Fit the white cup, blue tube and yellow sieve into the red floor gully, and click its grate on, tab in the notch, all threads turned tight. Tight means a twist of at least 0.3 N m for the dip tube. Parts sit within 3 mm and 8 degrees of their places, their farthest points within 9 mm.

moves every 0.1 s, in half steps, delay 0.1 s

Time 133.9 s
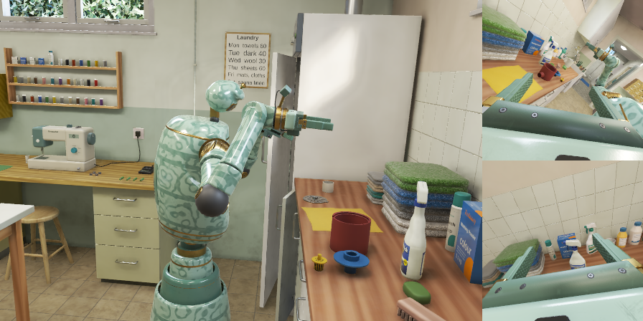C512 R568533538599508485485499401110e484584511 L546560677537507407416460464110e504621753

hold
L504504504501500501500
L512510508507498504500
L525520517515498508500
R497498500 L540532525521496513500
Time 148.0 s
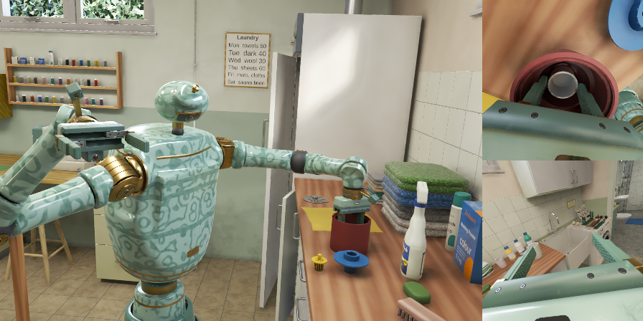C512 R450533417564508423423499436110e368584452 L596627558503600495406501466059e561580624

L500434500
L499422499
L496420496e502462489
L493432483501500501500
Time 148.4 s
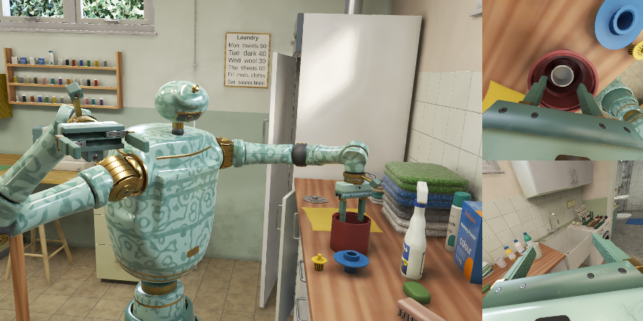C512 R450533417564508423423499436110e368584452 L596612557503600495406501466059e561573624

L491450465501500501510
L487474440501500501500
L482496422501498501500
L478508408503498503500
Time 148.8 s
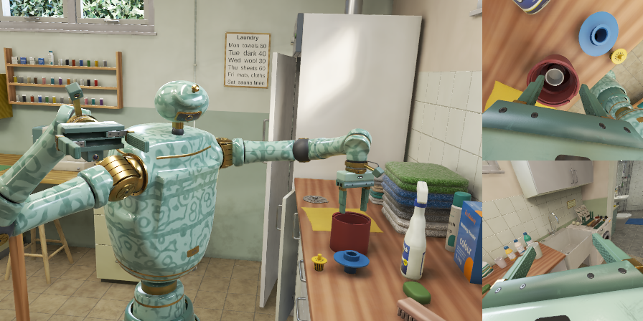C512 R450533417564508423423499436110e368584452 L593604548502600496406500466069e562567616

L478514405504498501500
L478522411
L482532422501498501500
L487542440
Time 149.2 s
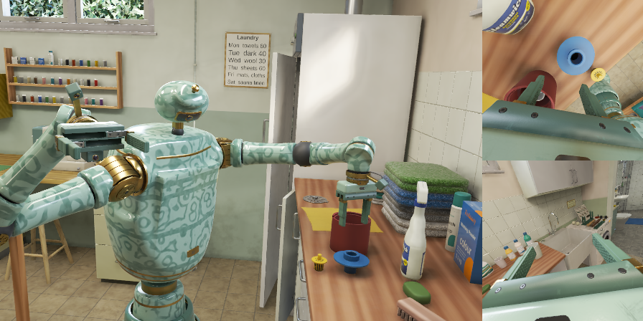C512 R450533417564508423423499436110e368584452 L589608529501600499407500464069e560566597

L489546455
L493538472500500500500
L496524486
L498512493
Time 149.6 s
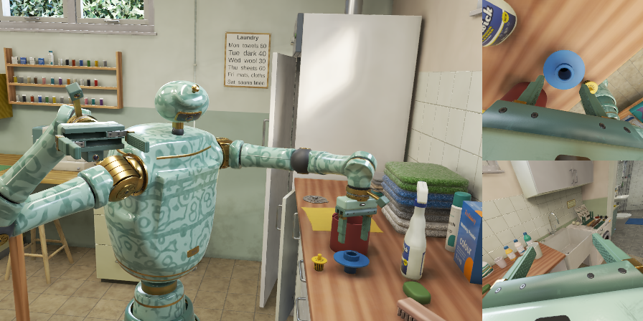C512 R450533417564508423423499436110e368584452 L587616520500600500407500464069e558570587

L500504497
hold
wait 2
L500506500
L499514499
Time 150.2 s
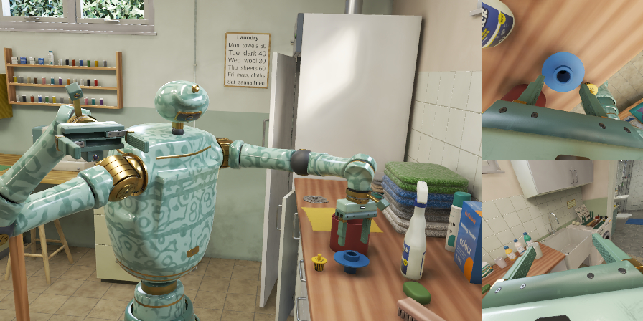C512 R450533417564508423423499436110e368584452 L587617519500600499407500464069e557571586

L499524499503500500500
L499530499e497524495
L500532497
L501528499
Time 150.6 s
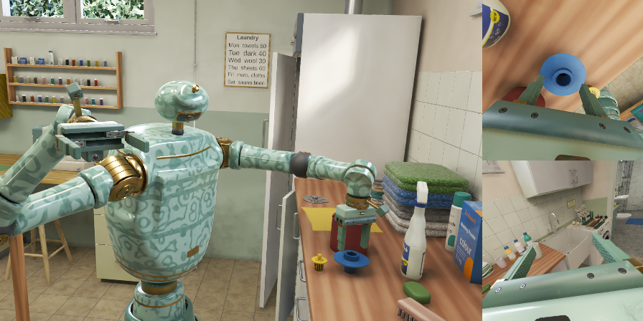C512 R450533417564508423423499436110e368584452 L587622519500600501407500464069e557575585

L500518500
L499510501
hold
L500502500
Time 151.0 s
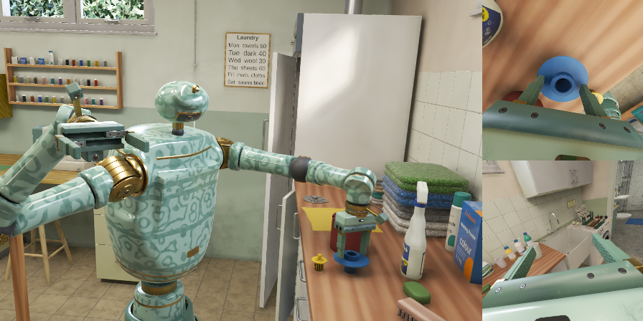C512 R450533417564508423423499436110e368584452 L587626519500600501407500464069e557578584

L500500500500498500469
hold
hold
hold
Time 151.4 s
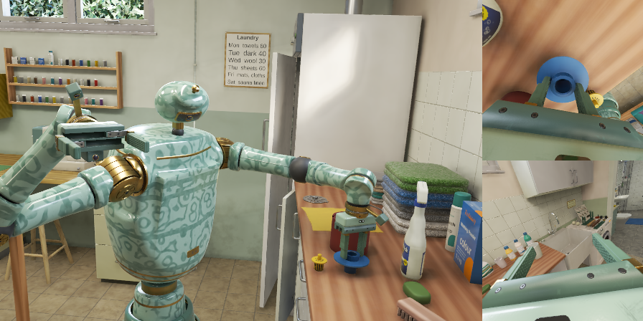C512 R450533417564508423423499436110e368584452 L587627518500600501407500463044e557578584

hold
L499500501500500500493
L499500501500500500504
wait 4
L500488500
L499476501
L499454501
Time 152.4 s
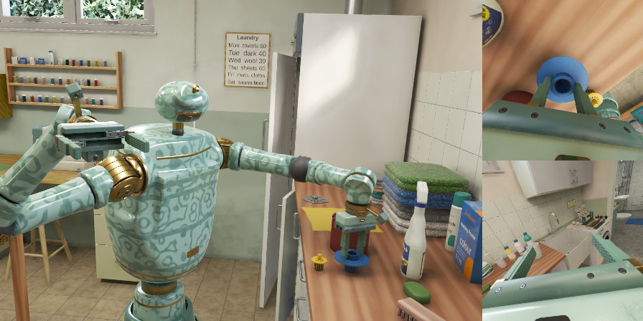C512 R450533417564508423423499436110e368584452 L587625518500600501407500463044e557577584

L500434506
L499416510
L499410516
L500408521
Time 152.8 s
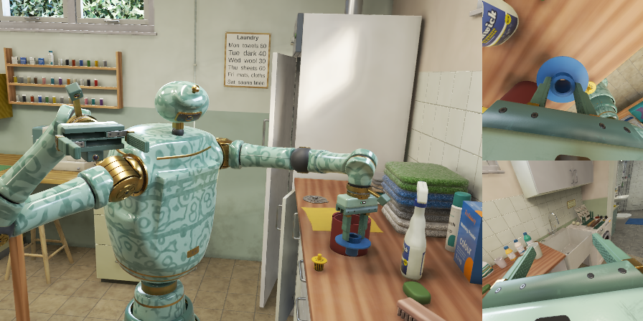C512 R450533417564508423423499436110e368584452 L587611520500600501407500463044e557569585

L502414528
L506434541
L512456556
L515478570499500501500
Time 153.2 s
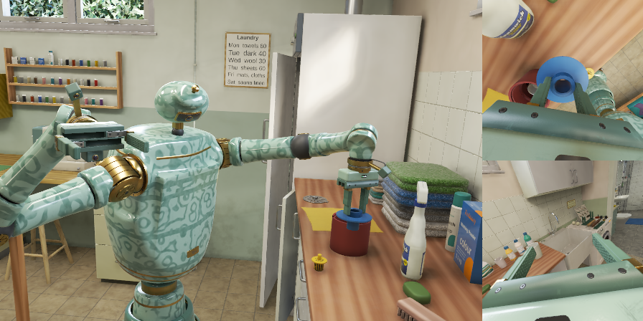C512 R450533417564508423423499436110e368584452 L588595527500600501407500463044e557558589

L518492578e515506573
L520498582500500500500e512512573
L519498581
L517498577
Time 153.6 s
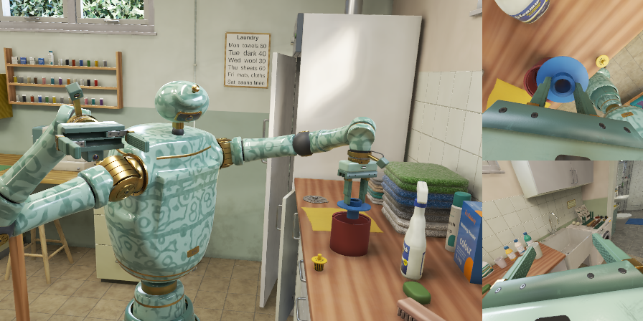C512 R450533417564508424423499436110e368584452 L592593544500600500407500463044e560558604

L516500569500500500500
L513500549
L506498529
L502498515
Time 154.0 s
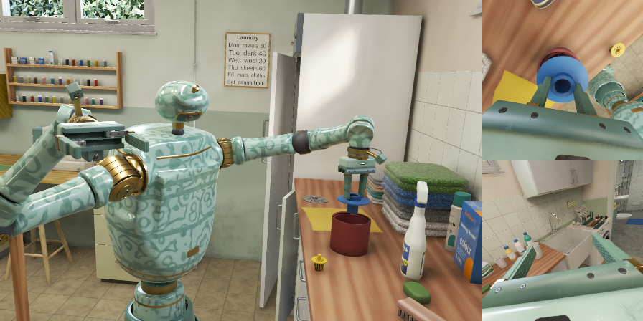C512 R450533417564508423423499436110e368584452 L595594556500600500407500463044e561559616

L500498508
hold
hold
hold
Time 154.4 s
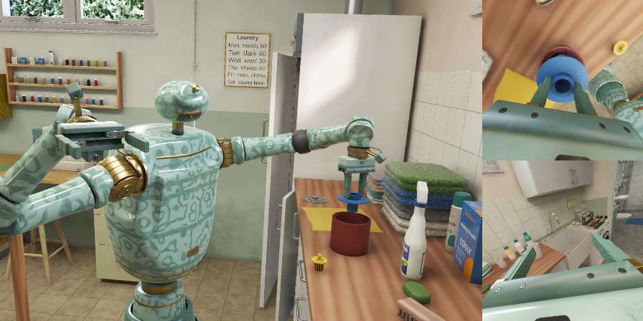C512 R450533417564508423423499436110e368584452 L596593558500600500407500463044e561559618

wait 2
L500510500
L500522500
L500540500
L501554501
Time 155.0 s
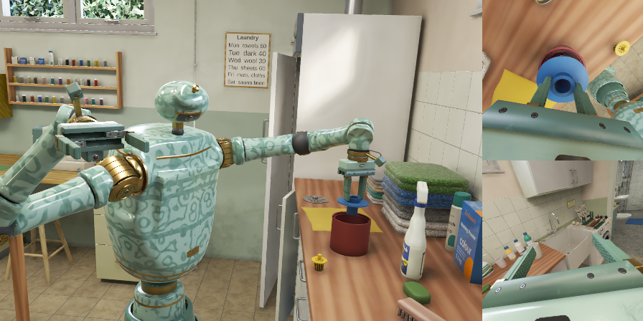C512 R450533417564508423423499436110e368584452 L596597557500600500407500463044e561560619

L501558501
L500552500
L497548500
L499544501
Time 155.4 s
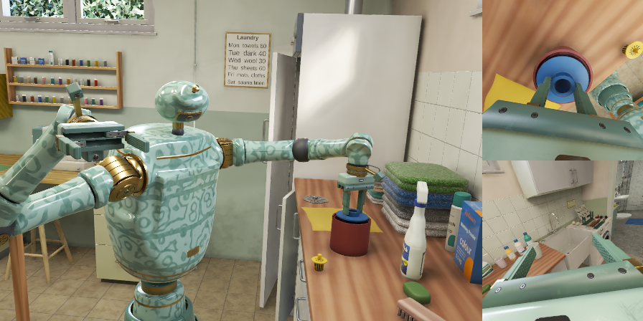C512 R450533417564508423423499436110e368584452 L596609557500600500407500463044e561567620

L500538500
L500532500
L500524500
L500518503
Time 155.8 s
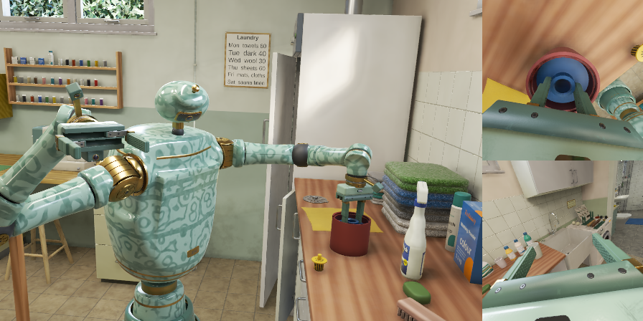C512 R450533417564508423423499436110e368584452 L596617557500600500407500463044e561572621

L499510501
L499506501
L500504500
hold
hold
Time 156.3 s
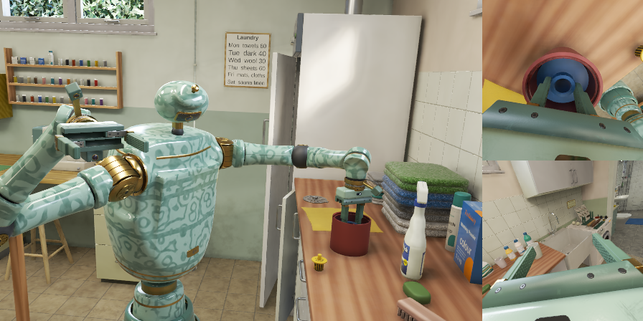C512 R449533417564508423423499436110e368584452 L596619557500600500407500463044e561574621

L500502500500542500500
L499502501500584500500e500494503
L499500501500602500500
L499500501500602500500
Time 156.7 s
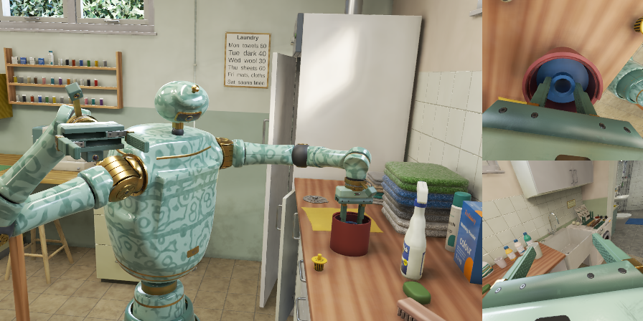C512 R450533417564508423423499436110e368584452 L596619557500600500400500501044e561573621

L497500500499602499500
L497500500499602499500
L497500500499602499500
L497500500497596500511
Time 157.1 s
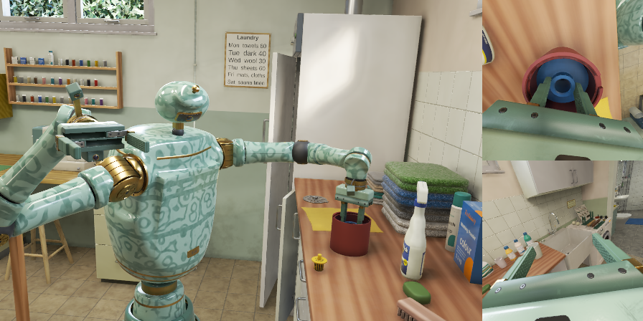C512 R450533417564508423423499436110e368584452 L596619558500600500428500569044e561569622

L497500500497560500500
L500500500499522499500
L500498500
L500498500500494500500
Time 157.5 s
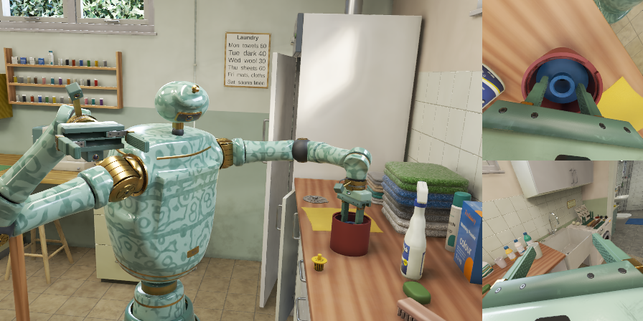C512 R450533417564508423423499436110e368584452 L596619558499600500458500591055e561568622

L500498500500458500500
L500498500500420500500
L499500501500402500500e501520499
L499500501501398501500
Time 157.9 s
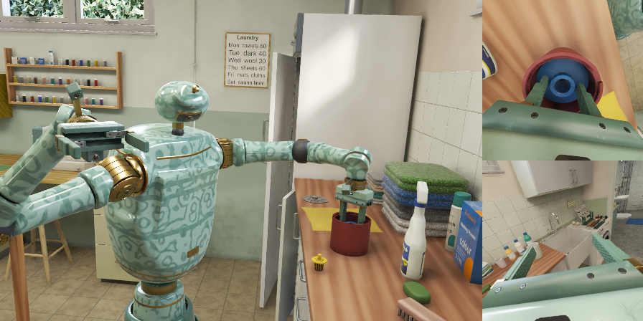C512 R450533417564508423423499436110e368584452 L596619557500600500426500568055e561568622

L499500501501398501500
L500498500500398500500
L500498500500398500500
L500500500500398500500
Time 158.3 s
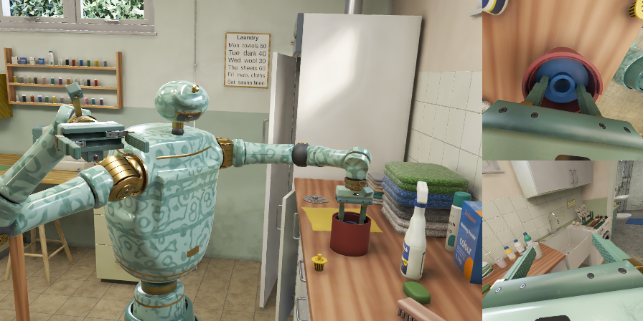C512 R450533417564508423423499436110e368584452 L596619557500600500400500499055e561572621

L500500500501398501500
L499500501501398501500e500522494
L499498501500398500500
L499500501500398500500
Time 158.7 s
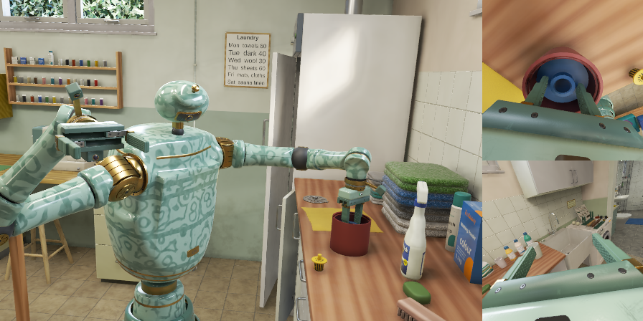C512 R450533417564508423423499436110e368584452 L595619557500600500428500431055e561576621

L499500501501398501500e500504497
L500500500501398501500e501494499
L500498500501400501500
L501498501500400500500e500500500
